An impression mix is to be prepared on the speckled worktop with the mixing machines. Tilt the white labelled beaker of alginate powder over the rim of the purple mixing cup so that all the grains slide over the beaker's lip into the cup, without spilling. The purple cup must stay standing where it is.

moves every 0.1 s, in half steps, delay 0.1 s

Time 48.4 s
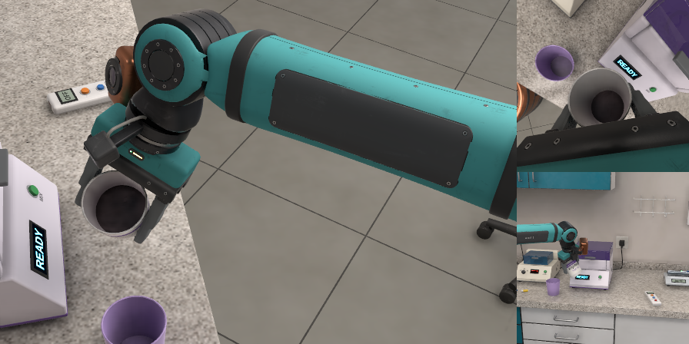C543 R467644378462592493412467533070

R502504464535470507500
R501506466533470507500
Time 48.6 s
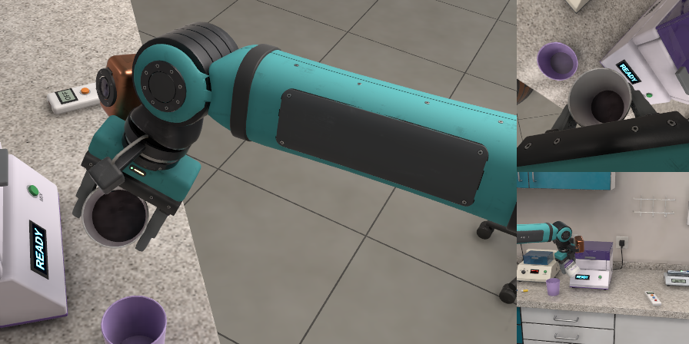C543 R467645375461592499410462521070

R502506469528474507500
R501508478522480506500
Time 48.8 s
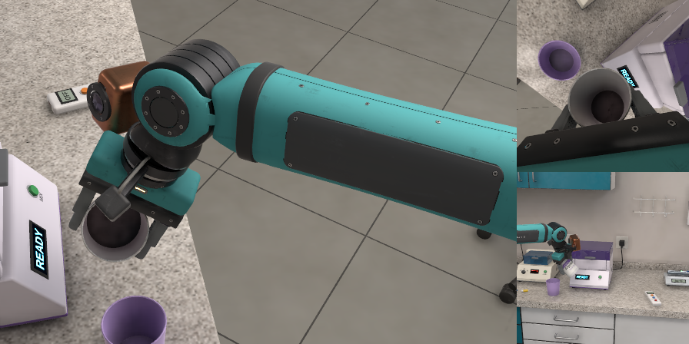C543 R467645373459591505409459510070

R502506485515486506500
hold
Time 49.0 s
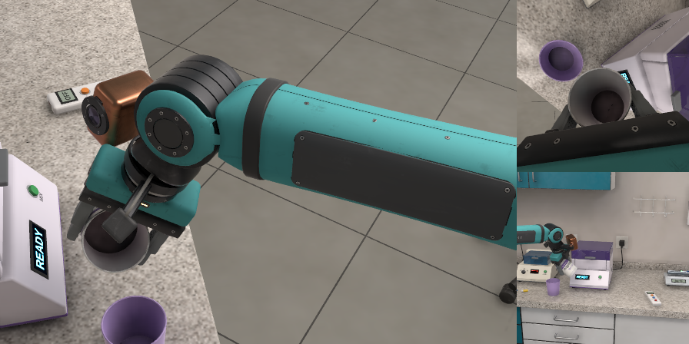C543 R467646371458590507410457503070

R502500497503496502500
hold
